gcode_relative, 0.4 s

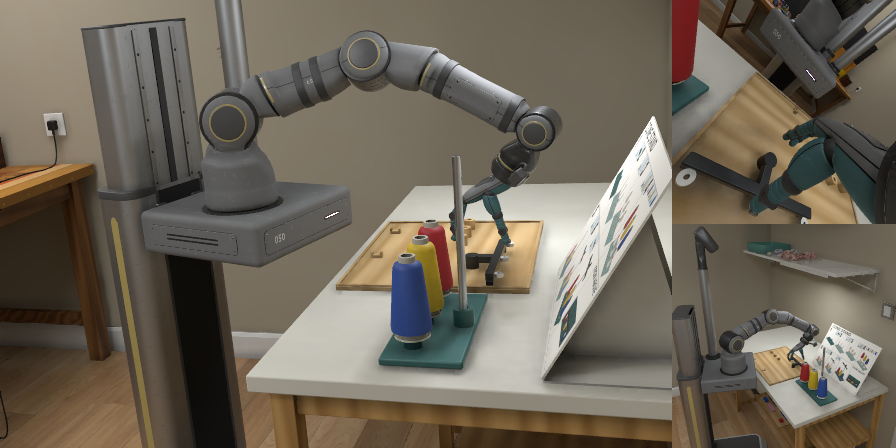R 452 170 829, 0 0 -100, -100 -4 0, 81, tips 13 -8 104, 18 86 105, 3 86 105. Base. Camera 1057 -1073 1246, -57 78 -26, 82 57 -9

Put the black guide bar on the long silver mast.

G91 G1 X0.6 Y0.4 Z-5.6
